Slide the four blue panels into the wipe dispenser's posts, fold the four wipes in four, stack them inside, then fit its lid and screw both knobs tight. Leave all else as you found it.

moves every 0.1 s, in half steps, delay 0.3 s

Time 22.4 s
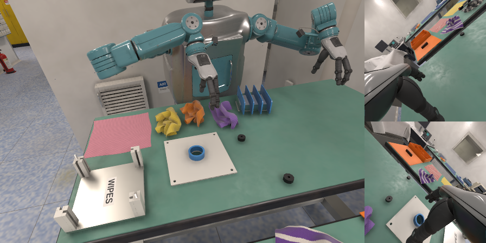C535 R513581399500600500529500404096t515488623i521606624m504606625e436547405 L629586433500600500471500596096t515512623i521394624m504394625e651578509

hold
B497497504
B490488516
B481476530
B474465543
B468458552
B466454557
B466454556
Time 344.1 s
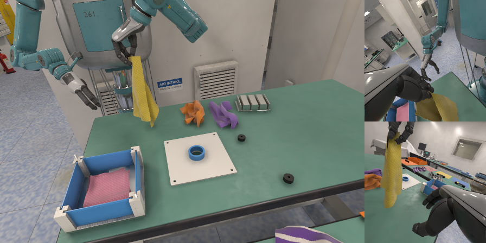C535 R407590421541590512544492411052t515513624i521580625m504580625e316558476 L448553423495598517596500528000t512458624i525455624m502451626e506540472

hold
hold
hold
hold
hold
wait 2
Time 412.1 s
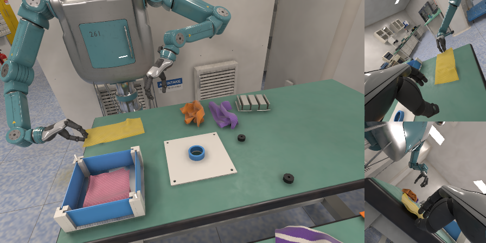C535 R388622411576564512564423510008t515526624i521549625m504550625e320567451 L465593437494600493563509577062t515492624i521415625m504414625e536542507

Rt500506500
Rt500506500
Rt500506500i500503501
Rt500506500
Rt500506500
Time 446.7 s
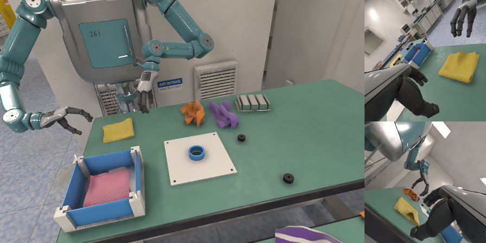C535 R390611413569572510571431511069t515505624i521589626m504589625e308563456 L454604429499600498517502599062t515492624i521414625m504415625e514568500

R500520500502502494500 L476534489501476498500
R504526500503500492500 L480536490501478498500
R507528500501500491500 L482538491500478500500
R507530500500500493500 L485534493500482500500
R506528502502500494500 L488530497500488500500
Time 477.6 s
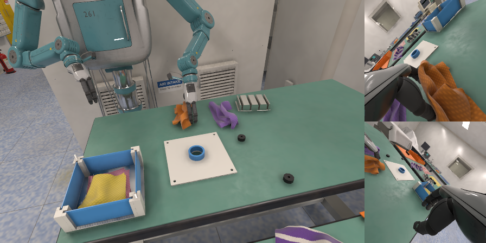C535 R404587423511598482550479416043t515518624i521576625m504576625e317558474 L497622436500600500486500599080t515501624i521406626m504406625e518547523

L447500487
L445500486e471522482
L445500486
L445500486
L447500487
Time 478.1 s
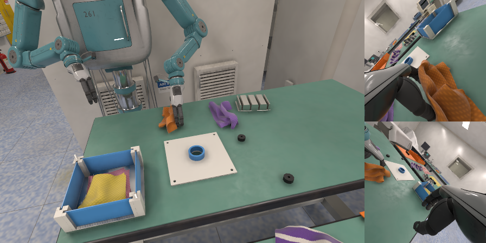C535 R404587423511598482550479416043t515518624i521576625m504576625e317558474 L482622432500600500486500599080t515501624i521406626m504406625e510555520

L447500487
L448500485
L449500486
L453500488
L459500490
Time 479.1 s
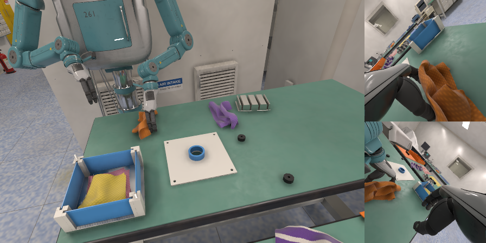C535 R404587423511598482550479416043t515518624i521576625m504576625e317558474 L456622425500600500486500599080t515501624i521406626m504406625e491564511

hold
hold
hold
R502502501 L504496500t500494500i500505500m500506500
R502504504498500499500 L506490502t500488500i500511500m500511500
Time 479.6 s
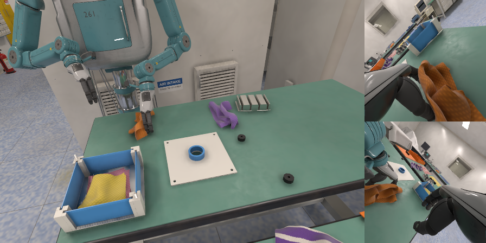C535 R404587423511598482550479416043t515518624i521576625m504576625e317558474 L453622424500600500486500599080t515501624i521406626m504406625e489564510

R502506508497498498500 L511482505t500488500i500511500m500512500
R502508511495498497500 L513474509498500499500t500488500i500511500m500512500
R505510515492498495500 L516464513496502500500t500497500i500502500m500501500
R507514519490496493500 L512456518491502499500t501490499i500506499m500503499e531490522
R508516524488494492500 L511450524487502499500t500499500i500504500m500503500
R510518525487492491500 L505446529482504498500i500501500m500501500
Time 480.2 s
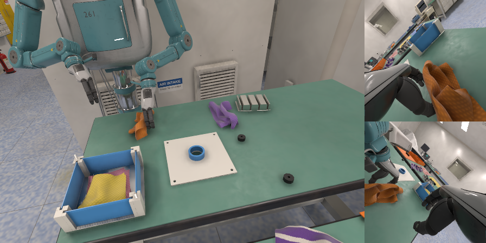C535 R404588424512597480551477417043t515518624i521576625m504576625e317558476 L455618425500600500486500599056t515489624i521418626m504418625e491564512

R511518526485492490500 L500448533479504499500t500494500i500505500m500503500
R512520529483492489500 L498456537476504496500t500499500i500501500m500502500
R514520530486492489500 L494470539473502497500t500495500i500504500
R516520530486492489500e498500537 L488484540471502498500t500502500i500499500
R516520530486492489500 L483498544466504497500t500502500
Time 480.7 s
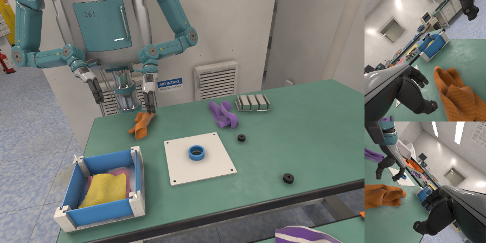C535 R407592430520593470553464423044t515518624i521576625m504576625e314559484 L457605431501599486489514598047t515484624i521423625m504421625e499561521

R516522530486490489500 L480510546466504497500i500498500
R516522530486490489500 L477516547466504497500e466486575
R518522528486492489500 L478518545466504497500e464486567
R514522526488492490500 L480524542467504495500e467488550
R513522525488492490500 L483528537471502498500
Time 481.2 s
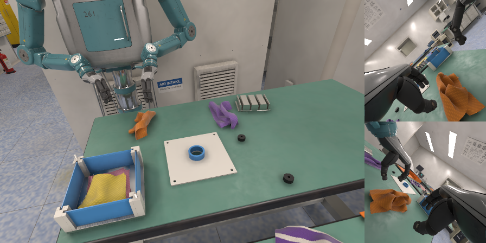C535 R412597437532586460554449433044t515518624i521576625m504576625e314559495 L454601442503591459493541591044t515483624i521424625m505423625e496557541

R509522520488494490500e518502538 L485534531472502499500
R508524517489494491500e512502515 L489536524475502498500
R507522514491494492500e500504488 L492534516479502499500
R506518513493494493500e493502470 L494530513486500500500
R502512508494496494500e492502468 L496524509490500501500
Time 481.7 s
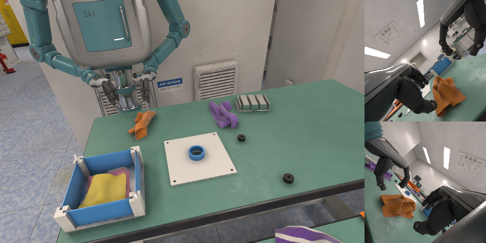C535 R415603444543577453553436444044t515518624i521576625m504576625e319560508 L449607451504577436496564576044t515483624i521423625m505424625e490555551

R501508506496496495500e495500478 L498514506493500500500
Re498500489 L498508503
hold
L500500500500500500500
hold
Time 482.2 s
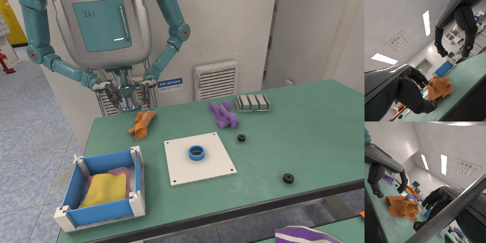C535 R417607447550571451551430450044t515518624i521576625m504576625e318560503 L448614454503567426497574567044t515483624i521423625m505424625e490558546

L501500498
L502502497
L503502495
L504504491
L506508487
L505508484
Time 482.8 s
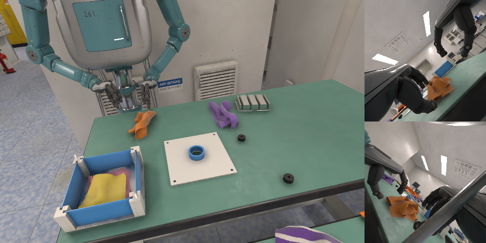C535 R417607447551571451551430451044t515518624i521576625m504576625e318560503 L448615454503567426497574567044t515483624i521423625m505424625e489558545

L506508483
L508508481
L506506480
L505504482
L504502483
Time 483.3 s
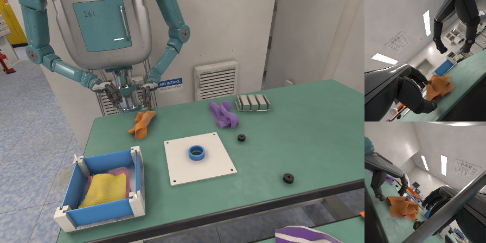C535 R417607447551571451551430451044t515518624i521576625m504576625e318560503 L449616450503567426497574567044t515483624i521423625m505424625e489559543

L504500483
L503500485
L501500487
L503500488
L503498488
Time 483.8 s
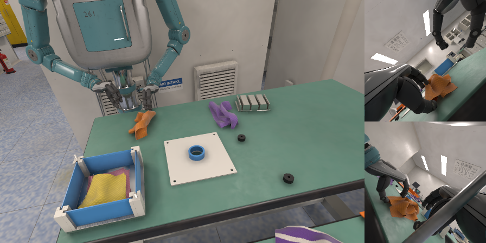C535 R417607447551571451551430451044t515518624i521576625m504576625e318560503 L451617445503567426497574567044t515483624i521423625m505424625e489560540

L502498489
L501494491
L502492494
L502492494
L502492494
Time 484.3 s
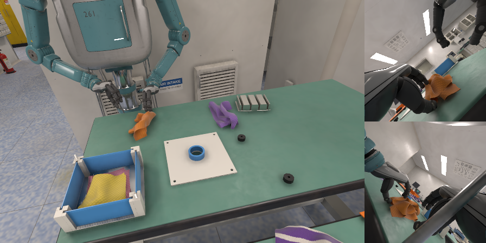C535 R417607447551571451551430451044t515518624i521576625m504576625e318560503 L451617442503567426497574567044t515483624i521423625m505424625e489561538

L502490494
L502490494
L502492494
L500494496
L500496496
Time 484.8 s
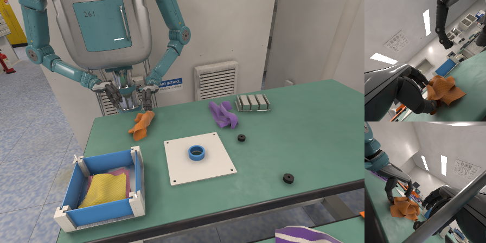C535 R417607447551571451551430451044t515518624i521576625m504576625e318560503 L452614441503567426497574567044t515483624i521423625m505424625e490561538

hold
L501498498
hold
L500500500
hold
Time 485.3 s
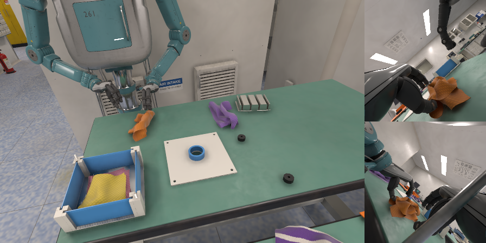C535 R417607447551571451551430451044t515518624i521576625m504576625e318560503 L452613439503567426497574567044t515483624i521423625m505424625e490561538

hold
L498502499
L498504499
L498508499500498500500
L497512501
L497514501
L498512499
L499510497
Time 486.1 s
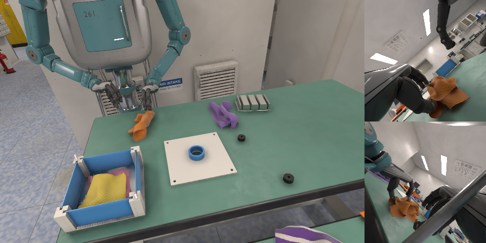C535 R417607447551571451551430451044t515518624i521576625m504576625e318560503 L452614439504567426497574567044t515483624i521423625m505424625e489561537

L500508500
L500506500
L500504500
hold
hold
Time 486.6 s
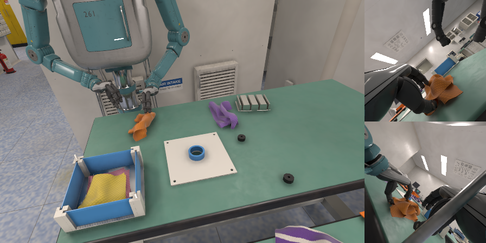C535 R417607447551571451551430451044t515518624i521576625m504576625e318560503 L451617439504567426497574567044t515483624i521423625m505424625e488562536

L500500500
L500498500
L502494501t500502500
L503490499t500501500
L501488498
L501486498
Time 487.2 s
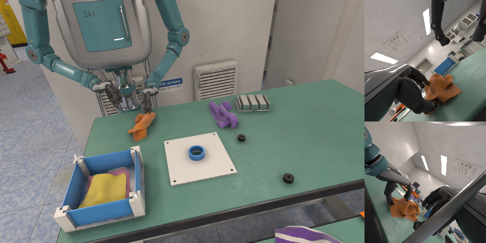C535 R417607447551571451551430451044t515518624i521576625m504576625e318560503 L451617439504567426497574567044t515483624i521423625m505424625e488562536

L501484498e499498509
L501486498e499498509
L498486499e500498507
L499486497e501498506
L500486496e502498504
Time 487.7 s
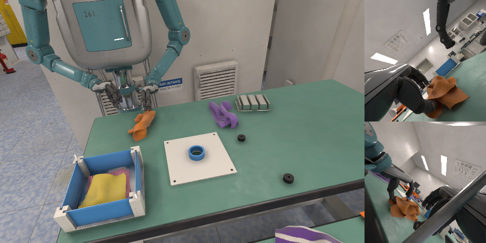C535 R417607447551571451551430451044t515518624i521576625m504576625e318560503 L452614439504567426497574567045t515483624i521423625m505424625e489561537

L500488496e502498504
L502490494e502500501
L503494492e501500498
L503496492e499502497
L501496491e499502497
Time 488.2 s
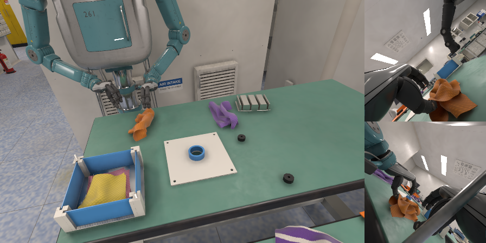C535 R417607447551571451551430451044t515518624i521576625m504576625e318560503 L452610438504567426497574567045t515483624i521423625m505424625e489561539

L500496493e499502497
L500498496e499500497
Le498500499
L501500498
hold
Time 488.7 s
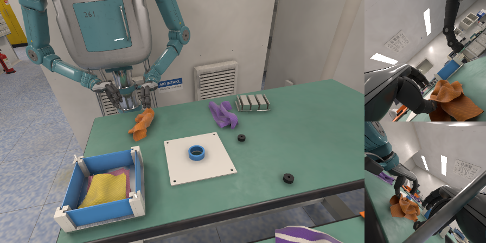C535 R417607447551571451551430451044t515518624i521576625m504576625e318561503 L452609436504567426497574567045t515483624i521423625m505424625e489561538

hold
L499498502499502502500t500497500i500503500m500502500
Lt500495500i500505500m500504500
Lm500504500
L500502500t500496500i500505500m500504500
Lt500496500i500505500m500504500
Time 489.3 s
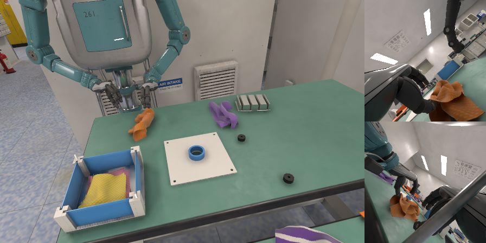C535 R417607447551571451551430451044t515518624i521576625m504576625e318560503 L452609436503567426497574567042t515482624i521425625m505424625e489561538

L501502503i500505500m500504500
Lt500496500i500505500m500504500
L501502503t500496500i500505500m500504500
Lt500496500i500505500m500504500
L501502503t500496500i500505500m499504500
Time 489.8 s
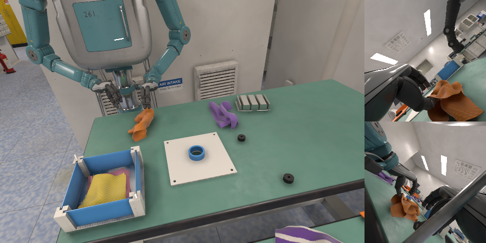C535 R417607447551571451551430451044t515518624i521576625m504576625e318560503 L452609436503567425497575567029t515476624i521433625m505431625e490561538

Lt500496500i500505500m499504500
L499502502t500496500i500505500m500504500
L499502502t500496500i500505500m500504500
Lt500496500i500505500m500504500
L502502501t500496500i500506500m500504500
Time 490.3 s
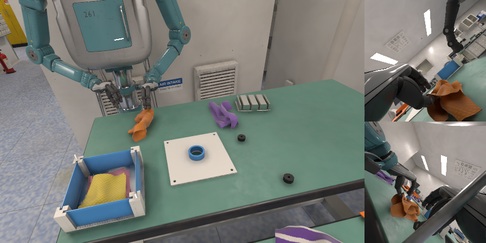C535 R417607447551571451551430451044t515518624i521576625m504576625e318560503 L452610437503567426497575567017t515471624i521440625m504437625e490561538

Lt500496500i500506500m500505500
L501502503t500495500i500506499m500505500
Lt500495500i500506498m500505500
Lt500495500m500505500
Lt500494500m500505500
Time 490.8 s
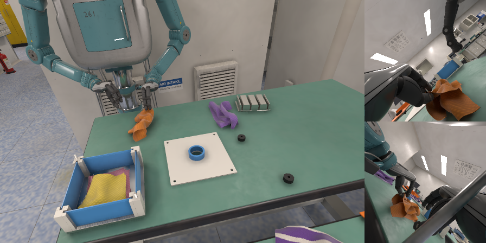C535 R417607447551571451551430451044t515518624i521576625m504576625e318560503 L452610437503567426497575567004t516465624i521448626m504443625e490561538

Lt500493499m500505500
Lt500492499m500505500
Lt500493498i499502499m500501499
Lt501486495i498507497m501503498
Lt502479492i498512495m501506496
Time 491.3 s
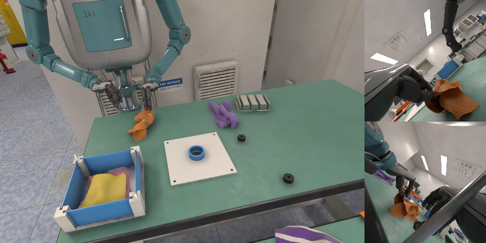C535 R417607447551571451551430451044t515518624i521576625m504576625e318560503 L452610437503567426497575567000t515462626i522449625m504451626e490561538

Lt502477491i498514494
hold
hold
hold
hold
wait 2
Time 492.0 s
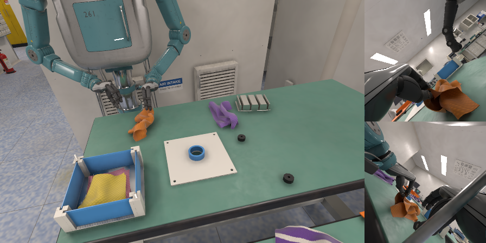C535 R417607447551571451551430451044t515518624i521576625m504576625e318560503 L452610437503567426497575567000t514460625i519449625m504450625e490561538

hold
R503502499 L502498501500502500500
R508502498500502500500 L502496501500504500500
R516502498498504499500 L502492504501506498500
R520504499498504499500 L504486505503510499500
R525504497498504499500 L507482507503512499500
R528504497498504499500 L509480508503514499500
R531506496497504498500 L507480507503514499500
R531506496498504496500 L507480507503516499500
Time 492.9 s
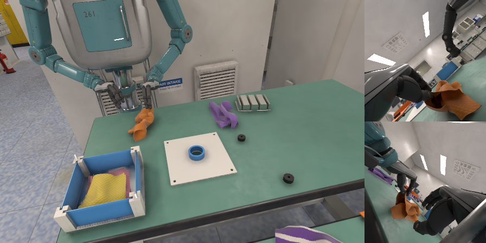C535 R420608447550570449550429450044t515518624i521576625m504576625e321562503 L452608438500567426500574567000t514460625i519449625m504450625e493559539

R530506498499506497500 L507480507503516499500
R530504498498506499500 L507480507503514499500
R527504499498504499500 L506480506502512501500
R523504498498502499500 L504482505502512501500
R516504498498502499500 L502488504502510501500
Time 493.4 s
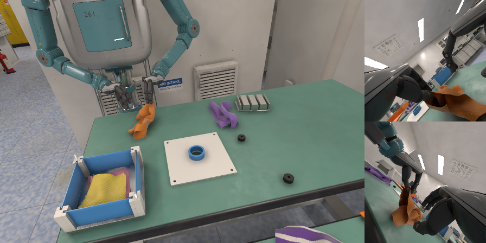C535 R428609445549568446546427449044t515518624i521576625m504576625e329565503 L454603440491569429510572569000t514460625i519449625m504450625e503554540

R510502499 L503494502
R506500499 L502496501500502500500
R503500499
hold
hold
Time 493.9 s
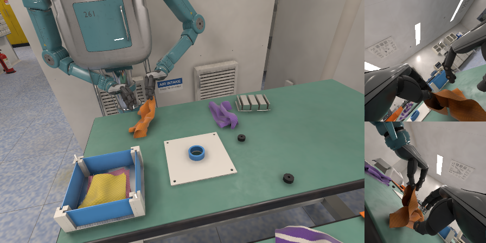C535 R433610445548567444544426449044t515518624i521576625m504576625e335566502 L455599442484571431516571569000t514460625i519449625m504450625e509550540

hold
R500500500502502497500t500495500i500505500m500505500
R501502498505504492500t500492500i500508500m500508500
R502502497509508487500
R502502497512510482500
R502504497515512476500
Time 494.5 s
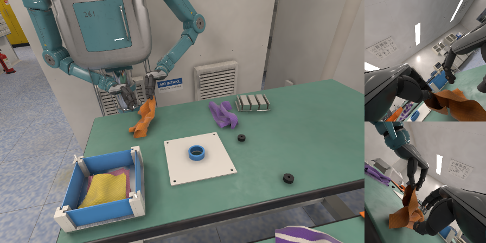C535 R434610445549567444542426448048t515515624i521578625m504579625e336566502 L455599442484570431516571569000t514460625i519449625m504450625e510550540

R505504496517512473500
R505504496517514473500
R504504493517514473500
R504504493520514473500
R506506494519514474500
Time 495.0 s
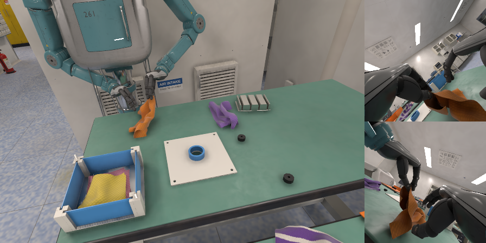C535 R435611444557563447522427435059t515510624i521584625m504584625e339567501 L455599442484570431516571569000t514460625i519449625m504450625e510550540

R507508493516514475500
R508508491514512475500
R508510488511510479500
R510510485509510482500
R509508482508508488500
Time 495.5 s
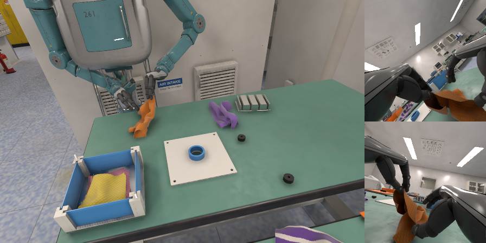C535 R436612442565556449495436423059t515510624i521584625m504584625e344567500 L455599442484570431516571569000t514460625i519449625m504450625e510550540

R509506482505506492500
R508504481
R508502481
R506502480500500500500
R506500480
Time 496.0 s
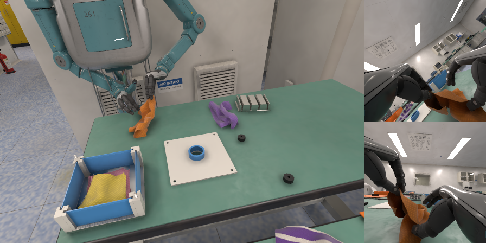C535 R439614438568551448482443420059t515510624i521584625m504584625e351568498 L455599442484570431516571569000t514460625i519449625m504450625e510550540

R506500483
R505500484
R503500488
R502500494
R501500498
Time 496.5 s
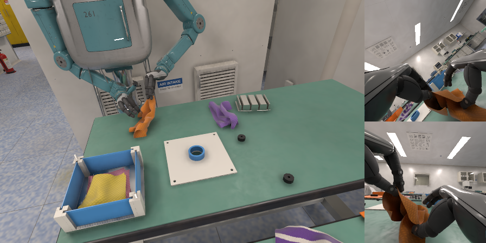C535 R441614433568551448482443420059t515510624i521584625m504584625e353568494 L455599442484570431516571569000t514460625i519449625m504450625e510550540

hold
hold
R500498500
R501496498499500502500
R501492498498500503500e500500512 L500500500501500498500
R501488498500500504500
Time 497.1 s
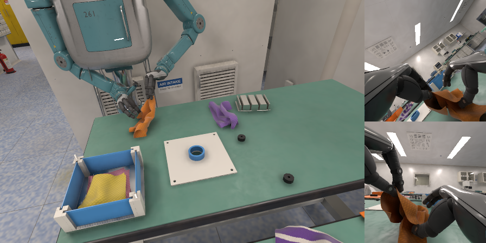C535 R441614432568551448482443420059t515510624i521584625m504584625e354568493 L455599442484570431516571569000t514460625i519449625m504450625e510550540

R501484498498500506500 L502500501
R501482498497500508500
R502480497495498508500 L502502501
R500480496495498508500
R499480494496498509500
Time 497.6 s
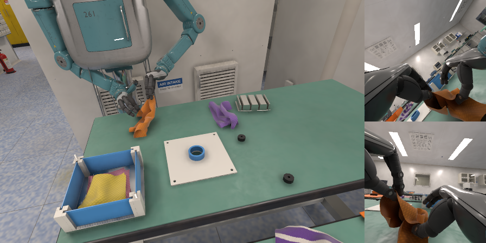C535 R441611431566553447484441421059t515510624i521584625m504584625e354568496 L455599442484571431516570569000t514460625i519449625m504450625e509550540

R498480496496496509500 L502502501
R498480496496496509500
R497480493496496509500 L501502503
R497480493493496510500
R497482493493496510500 L501502503
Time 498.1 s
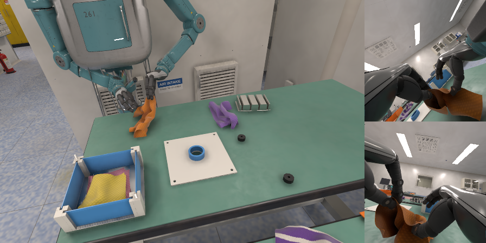C535 R441606430563557447491437423059t515510624i521584625m504584625e351568498 L456600442484571431516570569000t514460625i519449625m504450625e510550540

R497482493493496510500
R497482491495496511500 L501502503
R497484491496494509500 L501502503
R497486491495496508500 L501502503
R497488491495496508500 L502502501
